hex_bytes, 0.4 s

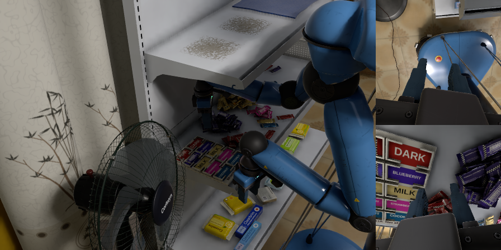R 34 867 1260, 9 99 4, 13 -5 99, 37. L 140 884 884, 0 99 17, 77 -11 63, 36. Base. Camera 1669, -3 57 82, 100 5 0

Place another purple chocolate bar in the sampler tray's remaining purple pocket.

6F9B7C82977281CDC19B98008008008008008009D7800800800
